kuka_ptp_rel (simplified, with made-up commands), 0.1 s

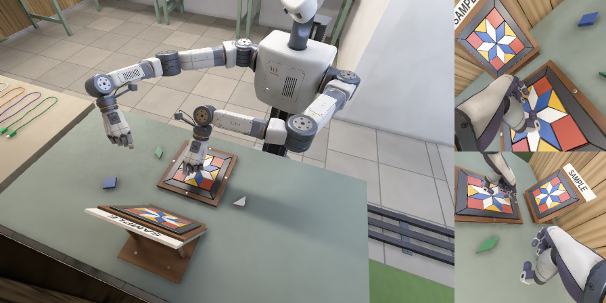R joints 87 46 -70 47 108 -83 -60, 673 -375 111, 0 0 -100, 48 88 0, 23, tips 17 20 106, 17 73 108, 7 43 74, -10 40 65, -22 38 59. L joints 89 -6 -91 72 54 -87 90, 599 -136 43, -1 -3 -100, -98 -20 2, 23, tips 16 -20 106, 16 -73 108, 6 -43 74, -10 -41 65, -22 -40 59. Torso joints 609. Base. Camera 972 234 786, -54 -31 -78, -53 85 3

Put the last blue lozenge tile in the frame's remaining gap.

R: PTP_REL {A1 -0.17, A2 0.08, A3 -0.07, A4 0.09, A5 0.09, A6 0.19, A7 -0.09}
R: GRIP(23.4)
L: PTP_REL {A1 0.44, A2 4.22, A3 0.19, A4 5.40, A5 0.31, A6 -0.90, A7 0.81}
L: GRIP(23.4)
SET_torso({t1 1.8})
